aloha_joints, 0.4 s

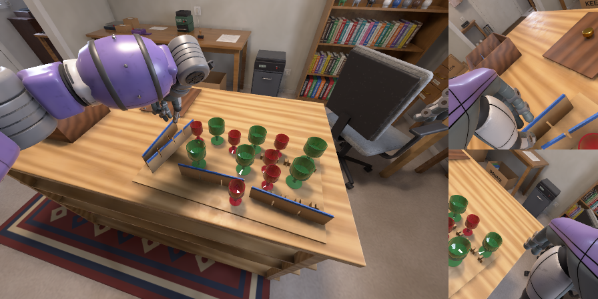R joints 89 112 -32 137 -80 71 -145, 345 -340 291, 0 0 -100, 100 0 0, 96, tips 15 -12 123, 21 106 124, 4 106 125, -13 107 122. L joints 116 27 -88 89 52 -111 115, 594 167 142, 3 6 -100, -48 -88 -6, 12, tips 15 -33 124, 24 -60 126, 6 -60 125, -10 -40 66. Torso joints 398. Base. Head 0 48. Camera 176 0 456, 67 0 -74, 0 -100 0
[2.025, 0.479, -1.532, 1.550, 0.902, -1.945, 2.013, 0.13, 0.015, -0.033, 0.124, 0.024, -0.060, 0.126, 0.006, -0.060, 0.125, -0.010, -0.040, 0.066, 1.560, 1.961, -0.563, 2.389, -1.404, 1.233, -2.537, 1.00, 0.015, -0.012, 0.123, 0.021, 0.106, 0.124, 0.004, 0.106, 0.125, -0.013, 0.107, 0.122, 0.398, 0.000, 0.000, 0.000, 0.001, 0.837]

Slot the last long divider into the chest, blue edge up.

[2.040, 0.477, -1.629, 1.545, 0.936, -1.872, 2.068, 0.13, 0.015, -0.033, 0.124, 0.024, -0.060, 0.126, 0.006, -0.061, 0.125, -0.010, -0.040, 0.066, 1.560, 1.961, -0.562, 2.388, -1.404, 1.233, -2.537, 1.00, 0.015, -0.012, 0.123, 0.021, 0.106, 0.124, 0.004, 0.106, 0.125, -0.013, 0.107, 0.122, 0.398, 0.000, 0.000, 0.000, 0.000, 0.836]
